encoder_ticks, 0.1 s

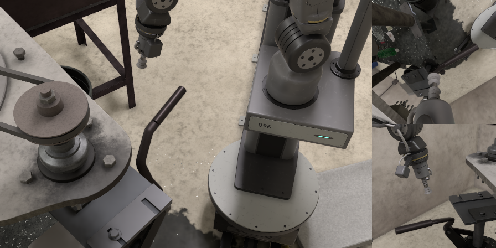R joints 63 1 4 111 3 54 -104, 285 -364 1058, 17 -19 -97, -66 71 -25, 40. Torso joints 423. Camera 1042 -88 1837, -61 -13 -78, -23 97 1
2765,2056,2089,3308,2085,2664,864,40,423

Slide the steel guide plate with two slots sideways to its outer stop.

2720,2040,2123,3364,2068,2561,913,40,423
